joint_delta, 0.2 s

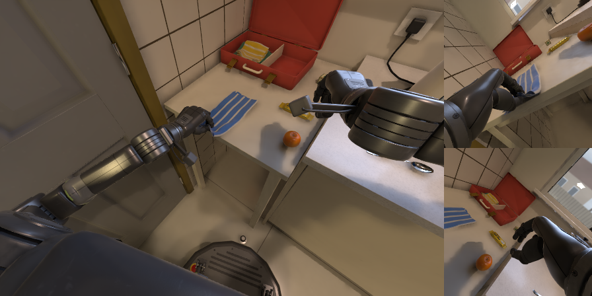R joints 95 40 -82 131 33 -89 83, 485 -81 1022, 42 5 -91, 90 10 42, 20, tips 15 29 124, 23 64 125, 6 65 125, -10 40 66, -21 39 60. L joints 7 50 -19 129 11 -40 39, 478 213 863, 55 -17 -82, -78 24 -57, 0, tips 15 -39 124, 23 -52 126, 5 -51 125, -10 -42 56, -22 -42 51. Torso joints 243. Base. Head 19 50. Camera 105 26 1321, 54 20 -82, 32 -95 -3

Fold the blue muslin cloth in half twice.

R500500500500500500500499t500500500i500500500m500500500r500500500l500500500 L566511472500554443490500t503481493i498509497m500508496r500500500l501500501 B500500500 E500499
